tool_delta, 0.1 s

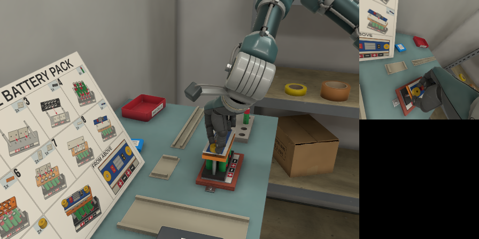R 82 411 720, 0 100 1, -29 -1 96, 13, tips 16 27 124, 16 66 125, 6 44 74, -10 40 66, -21 39 60. Base. Camera 517, 0 44 90, 100 0 0

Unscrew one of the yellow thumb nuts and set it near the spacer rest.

R500501500500500493496t500503500i500496500m500500500l500500500 B500500500
